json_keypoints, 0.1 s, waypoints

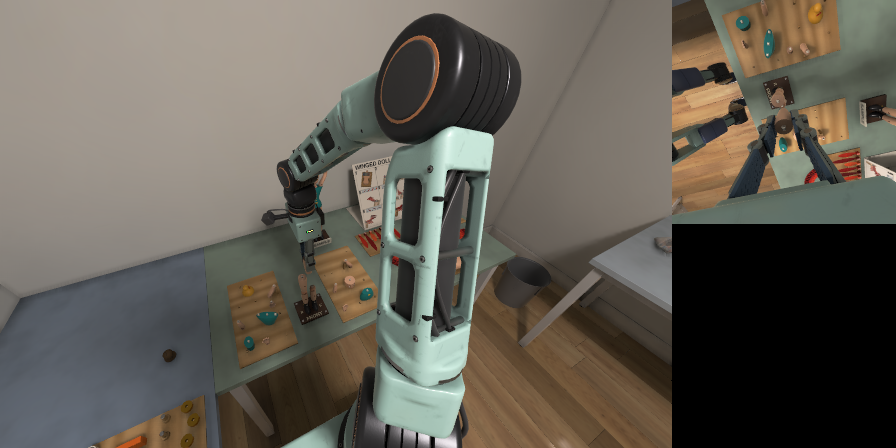R 462 -24 232, 1 -1 -100, 100 0 1, 26. Base. Camera -4 100 766, 70 -32 -64, -41 -91 0
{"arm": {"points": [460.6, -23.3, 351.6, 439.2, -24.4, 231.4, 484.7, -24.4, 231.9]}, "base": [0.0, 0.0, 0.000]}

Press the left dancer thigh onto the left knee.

{"arm": {"points": [456.9, -27.6, 333.7, 447.5, -29.5, 213.6, 467.5, -29.4, 213.7]}, "base": [0.3, 0.0, 0.000]}
